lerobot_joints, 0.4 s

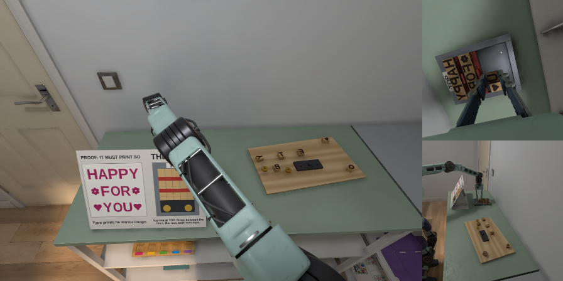R joints -35 81 -24 35 19 69 117, 648 289 845, 2 -12 -99, -100 7 -2, 32. Torso joints 428. Base. Camera 1 132 1567, 71 -2 -71, -3 -100 0
{"j1.pos": -34.7, "j2.pos": 80.9, "j3.pos": -24.1, "j4.pos": 34.7, "j5.pos": 18.6, "j6.pos": 69.1, "j7.pos": 116.8, "grip.pos": 23, "t1.pos": 428.0, "forward.pos": 0.0, "left.pos": 0.0, "turn_left.pos": 0.0}

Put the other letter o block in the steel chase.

{"j1.pos": -34.9, "j2.pos": 80.1, "j3.pos": -24.2, "j4.pos": 35.5, "j5.pos": 18.5, "j6.pos": 69.1, "j7.pos": 116.6, "grip.pos": 32, "t1.pos": 428.1, "forward.pos": 0.0, "left.pos": -0.2, "turn_left.pos": 0.0}
